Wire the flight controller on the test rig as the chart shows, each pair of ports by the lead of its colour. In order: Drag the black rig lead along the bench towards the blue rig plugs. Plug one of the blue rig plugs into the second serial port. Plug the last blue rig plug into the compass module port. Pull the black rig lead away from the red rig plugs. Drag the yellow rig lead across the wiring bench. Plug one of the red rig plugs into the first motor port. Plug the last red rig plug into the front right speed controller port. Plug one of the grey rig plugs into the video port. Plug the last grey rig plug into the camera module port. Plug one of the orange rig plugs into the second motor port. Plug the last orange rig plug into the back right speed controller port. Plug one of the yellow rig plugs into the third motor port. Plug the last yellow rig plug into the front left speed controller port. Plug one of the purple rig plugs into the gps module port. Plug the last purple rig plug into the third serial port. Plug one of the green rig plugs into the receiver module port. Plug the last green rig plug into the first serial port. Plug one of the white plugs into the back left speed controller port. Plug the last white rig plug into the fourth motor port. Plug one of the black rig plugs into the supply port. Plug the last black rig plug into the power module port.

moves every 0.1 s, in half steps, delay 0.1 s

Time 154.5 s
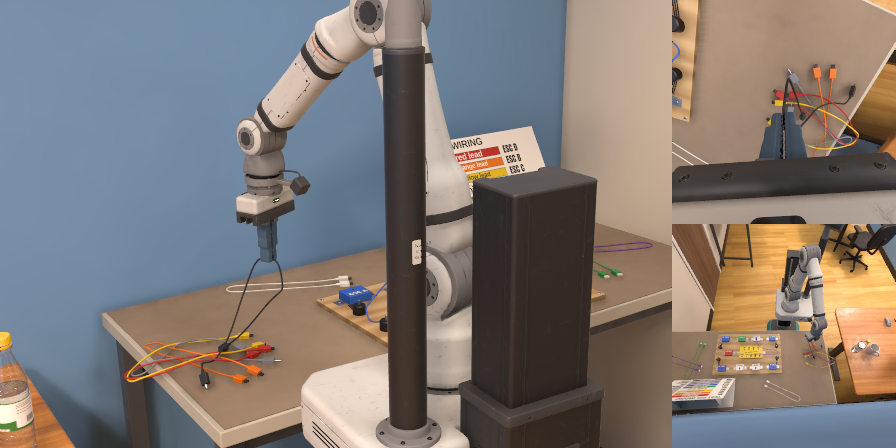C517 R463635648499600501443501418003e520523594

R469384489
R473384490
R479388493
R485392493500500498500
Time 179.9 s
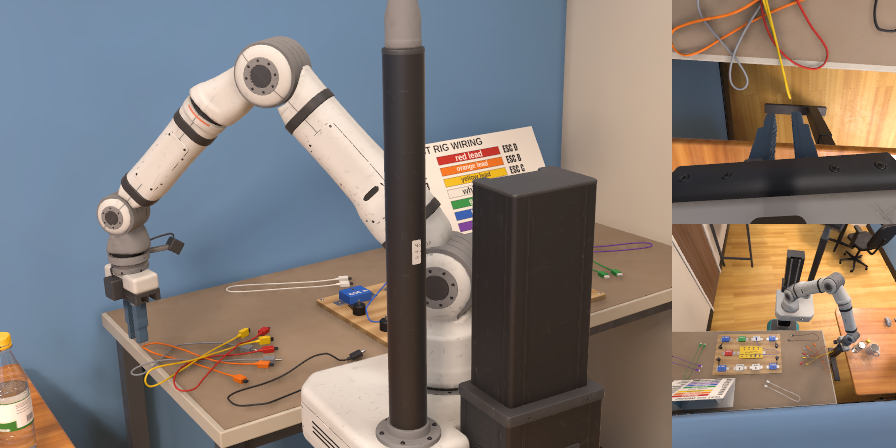C517 R407666622500600500567500426017e474546599

R498534502
hold
R500500500502500502500
R500498498
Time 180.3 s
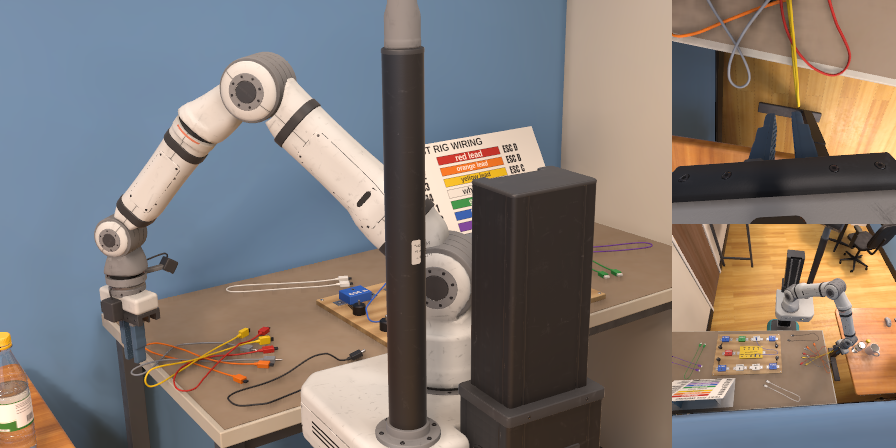C517 R405675623501600500573499432017e469551601

R500500498500500500500
R504500499
R523504498
R539512496
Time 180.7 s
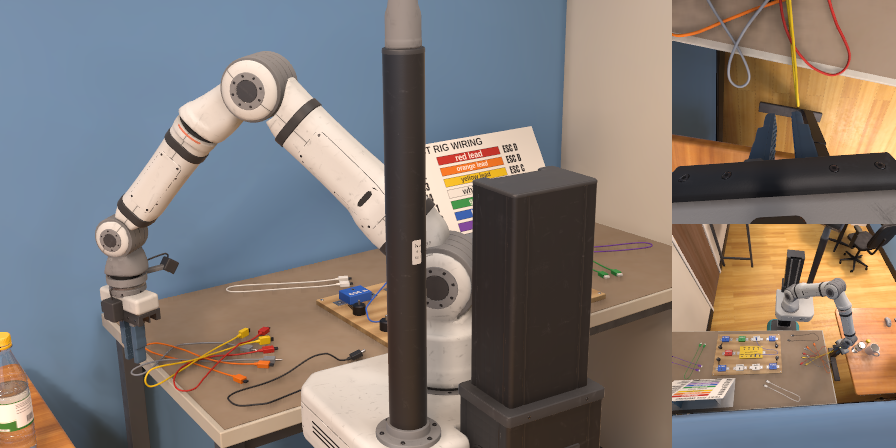C517 R405675623500600500573500432017e470551601

R533526497
R512538498
R500544500
R498536500
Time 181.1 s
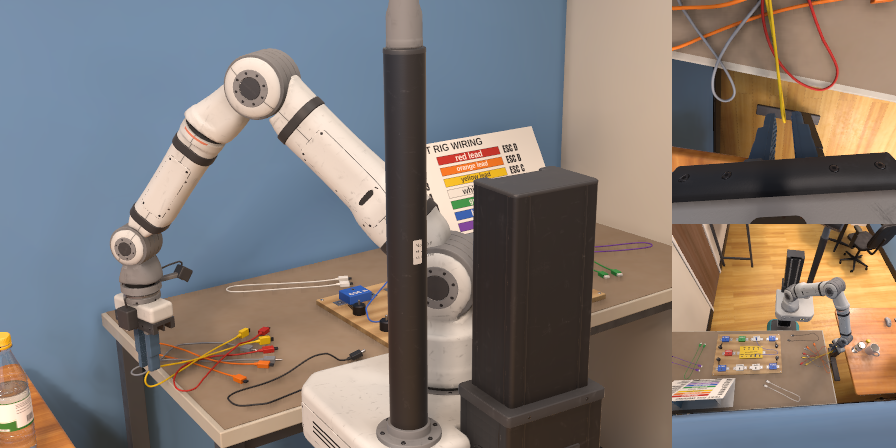C517 R411679622500600500573500432017e470550601

R502520500
R500506500
hold
hold
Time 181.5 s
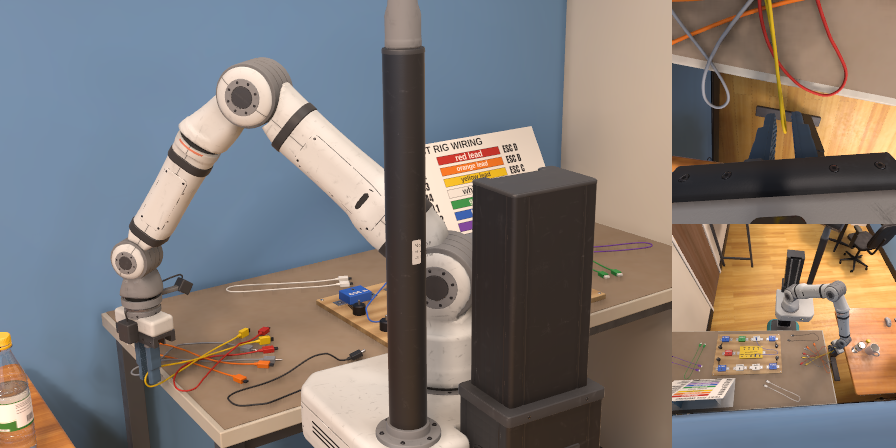C517 R411684622500600500573500432017e468553602

R500500500498500500497
hold
R500500500500500500500
R500500500500500500497
hold
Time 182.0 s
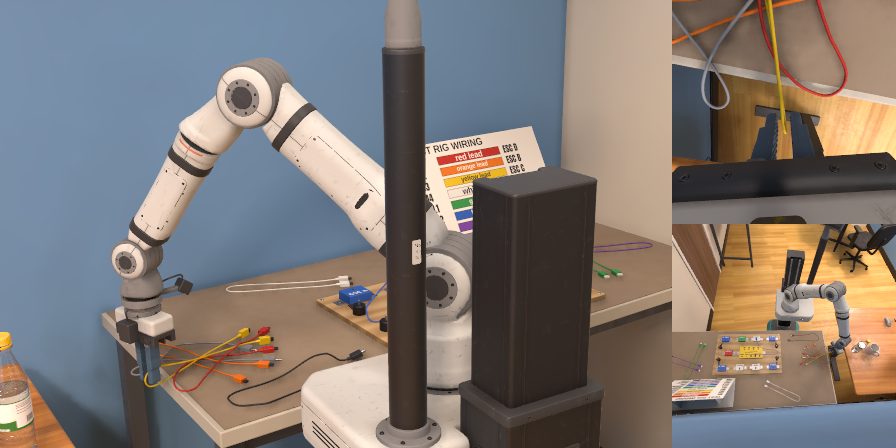C517 R411685622500600500573500432014e468553602

R500498500500500500497
hold
R500500498500500500497
hold
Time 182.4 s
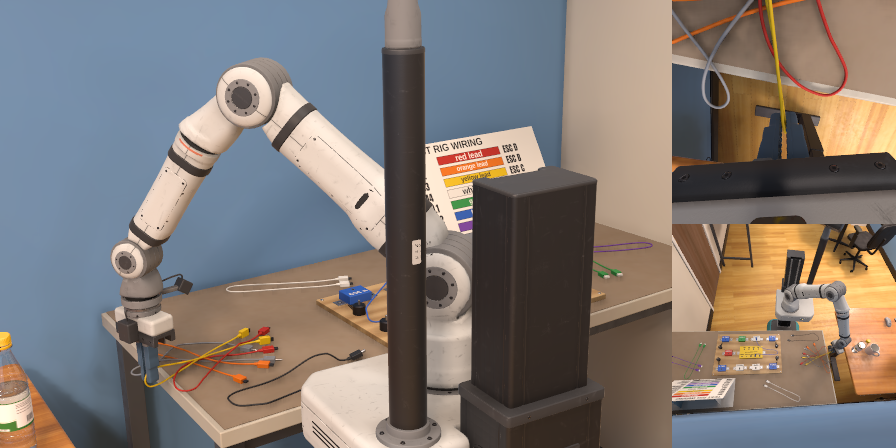C517 R411684622500600500573500432005e468553602

R500500500
hold
hold
R504486503500500500507
R505472507
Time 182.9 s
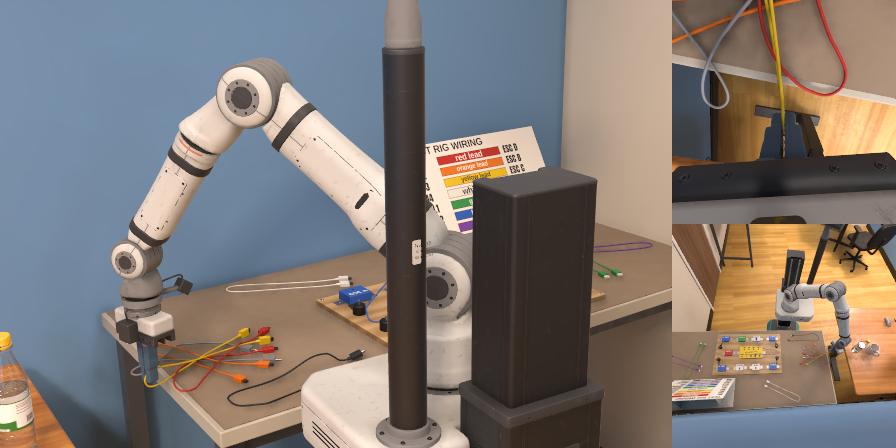C517 R411684622500600499573499432002e468553602

R508454511
R512440514500500500507
R515428519
R521420522
